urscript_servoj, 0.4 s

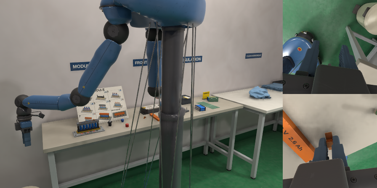R joints 83 -4 88 0 -84 -25, 120 -535 34, 0 0 -100, -85 -53 0, 12. L joints 20 27 64 -7 -92 46, 551 415 132, -6 10 -99, 91 -39 -9, 40. Torso joints 831. Base. Camera -446 994 645, 45 -86 -25, -89 -46 -1
servoj([1.4430, -0.0731, 1.5291, -0.0046, -1.4574, -0.4334]) # right
rq_move(221) # right
servoj([0.3492, 0.4682, 1.1124, -0.1171, -1.5975, 0.8101]) # left
rq_move(145) # left
set_torso([0.831])
set_base([0.000, 0.000, 0.0000])

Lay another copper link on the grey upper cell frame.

servoj([1.2071, -0.0884, 1.6256, -0.0900, -1.6419, -0.2924]) # right
rq_move(232) # right
servoj([0.3493, 0.4690, 1.1107, -0.1170, -1.5970, 0.8101]) # left
set_base([0.000, 0.000, -0.0001])
